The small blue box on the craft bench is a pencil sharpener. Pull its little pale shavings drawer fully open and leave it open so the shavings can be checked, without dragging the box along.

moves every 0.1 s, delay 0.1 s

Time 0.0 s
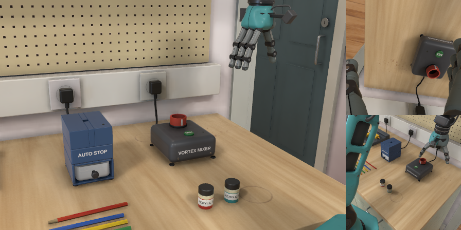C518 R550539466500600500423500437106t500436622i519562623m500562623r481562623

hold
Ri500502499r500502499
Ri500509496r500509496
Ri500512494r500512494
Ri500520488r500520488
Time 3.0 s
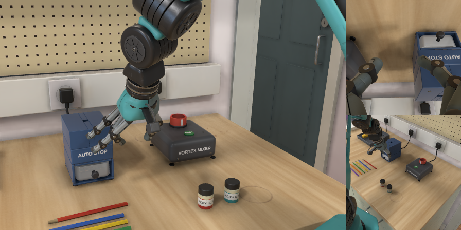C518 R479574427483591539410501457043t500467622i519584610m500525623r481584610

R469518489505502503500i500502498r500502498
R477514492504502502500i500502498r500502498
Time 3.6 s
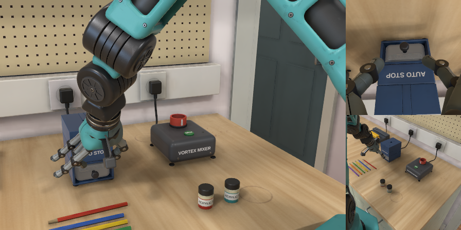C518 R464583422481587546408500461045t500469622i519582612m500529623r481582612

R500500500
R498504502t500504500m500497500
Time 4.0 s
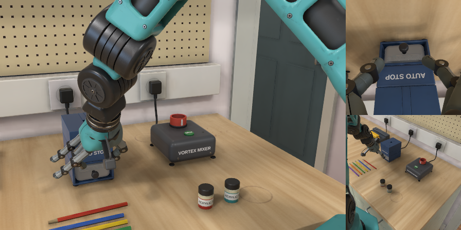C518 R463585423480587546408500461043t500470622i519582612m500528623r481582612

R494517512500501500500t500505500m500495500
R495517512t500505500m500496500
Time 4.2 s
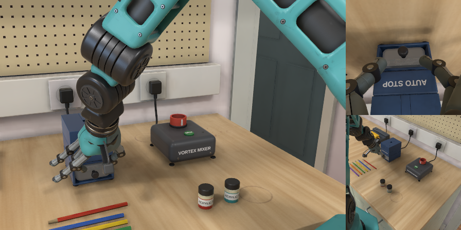C518 R462589426481587546408500462036t500473622i519582612m500524623r481582612

R496513510t500505500m500496500
R497509506t500505500m500496500
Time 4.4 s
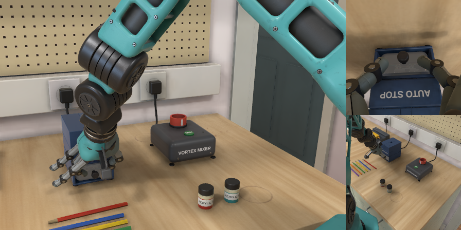C518 R461592428481587546408500462032t500475622i519582612m500522623r481582612

R498506504t500505500m500496500
Rt500505500m500496500
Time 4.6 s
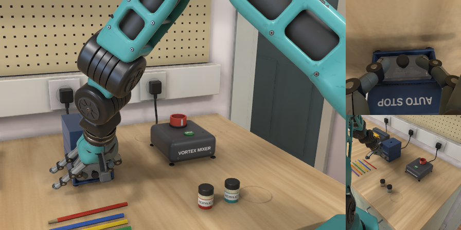C518 R461594429481587546408500462028t500478622i519582612m500520623r481582612

Rt500505500m500496500
R500500500t500505500m500496500
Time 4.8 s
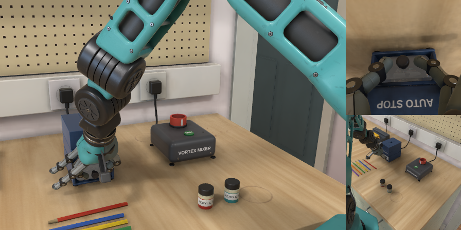C518 R460594430481587546408500462022t500481622i519582612m500518623r481582612

Rt500505500m500496500
Rt500505500m500496500
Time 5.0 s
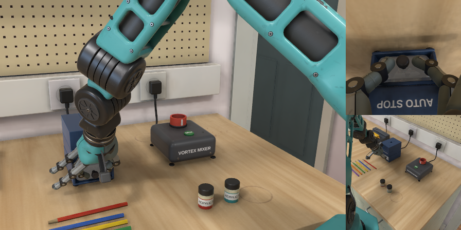C518 R460594430481587546408500462017t500483622i519582612m500515623r481582612

Rt500505500m500496500
Rt500499500m500496500
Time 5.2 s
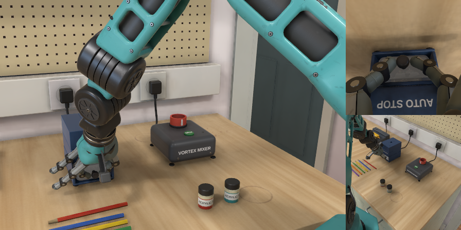C518 R460594430481587546408500462014t500485622i519582612m500514623r481582612

Rt500501500m500500501
Rt500506498i500503497m500492497r500503497
R500500498t500512495i500501500m500485493r500501500
R502501496t500515493i500497502m500480490r500497502
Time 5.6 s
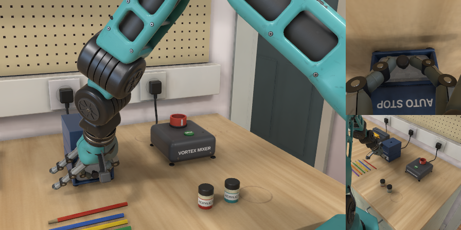C518 R460594430481587546408500462013t500485622i519582612m500513623r481582612

R504500492t500514494i500496503m500482491r500496503
R505500487t500514494i500495504m500482491r500495504
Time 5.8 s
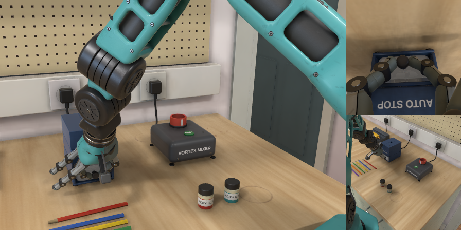C518 R461594429481587546408500462011t500486621i519582612m500512622r481582612

R507500482i500494504m500481491r500494504
R509500478
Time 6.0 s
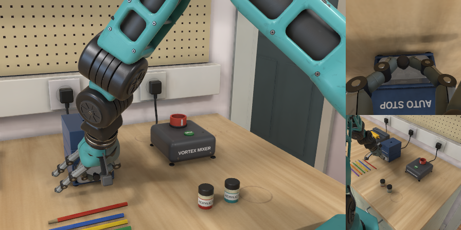C518 R462594426481587546408500462010t500486621i519579614m500512622r481579614

R509500478
R508500480i500495503r500495503
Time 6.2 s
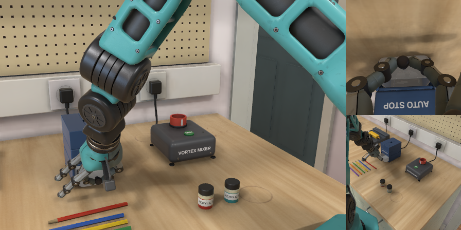C518 R465594420481587546408500462010t500486621i519574617m500511622r481574617

R506500484
R504500488i500495503r500495503
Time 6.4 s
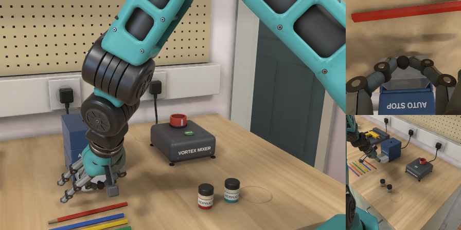C518 R466594417481587546408500462010t500486621i519574618m500511622r481574618

R502500493
hold
